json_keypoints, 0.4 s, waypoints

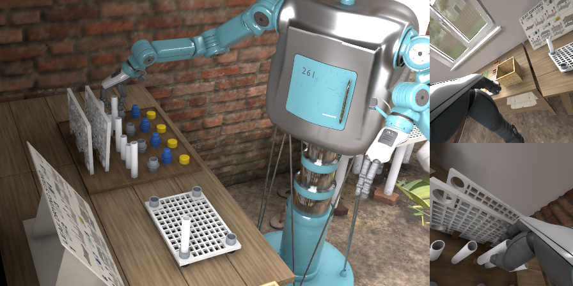R 338 -641 158, -1 0 -100, 60 -80 -1, 14, tips 15 28 124, 21 59 126, 5 56 125. L 387 272 310, 0 0 -100, -100 0 0, 96, tips 15 12 123, 21 -106 124, 4 -106 125. Base. Camera 1481 524 1037, -71 -46 -53, -58 81 7
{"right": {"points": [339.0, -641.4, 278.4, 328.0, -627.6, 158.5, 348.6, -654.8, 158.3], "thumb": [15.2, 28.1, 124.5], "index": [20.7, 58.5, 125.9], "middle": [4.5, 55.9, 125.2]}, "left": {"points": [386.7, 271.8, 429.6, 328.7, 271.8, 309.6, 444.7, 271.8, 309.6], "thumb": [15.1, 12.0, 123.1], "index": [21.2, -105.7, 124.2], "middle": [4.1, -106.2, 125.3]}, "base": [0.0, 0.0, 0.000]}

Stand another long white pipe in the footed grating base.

{"right": {"points": [347.7, -596.8, 380.4, 339.3, -590.0, 260.5, 354.0, -603.4, 260.3], "thumb": [16.2, 36.5, 122.5], "index": [20.7, 50.5, 123.0], "middle": [4.5, 54.9, 125.2]}, "left": {"points": [386.8, 271.9, 429.6, 328.8, 271.9, 309.6, 444.8, 271.9, 309.6]}, "base": [0.0, -0.1, 0.000]}
